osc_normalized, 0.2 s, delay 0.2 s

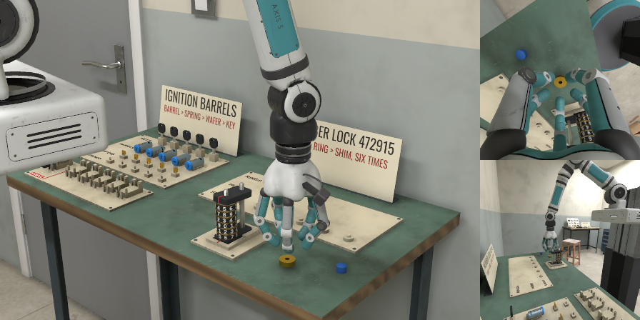R 485 -129 53, 0 0 -100, -36 93 0, 38, tips 0 -27 147, 26 -8 147, 16 22 146, -16 22 146, -26 -8 146. Base. Camera -225 -894 593, 58 74 -35, 78 -62 -1

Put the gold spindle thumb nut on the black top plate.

[0.001, -0.004, -0.031, -0.004, -0.003, 0.007, 0.51, 0.000, 0.000, 0.000, 0.000, 0.000, 0.000, 0.000, 0.000, 0.000, 0.000, 0.000, 0.000, 0.000, 0.000, 0.000, 0.000, 0.000, 0.000]
